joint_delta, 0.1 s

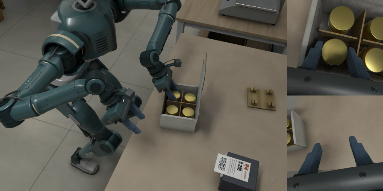R joints 91 92 -68 123 -93 72 23, 436 -381 193, 63 10 -77, 16 -99 0, 54. L joints 108 -6 -107 89 -103 81 109, 476 -88 71, 53 11 -84, 20 -98 0, 48. Torso joints 247. Base. Camera 688 -973 1001, -26 64 -72, 92 38 1

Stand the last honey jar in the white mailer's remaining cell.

R500500500499500500500500 L496499497501496498504490 B500500500
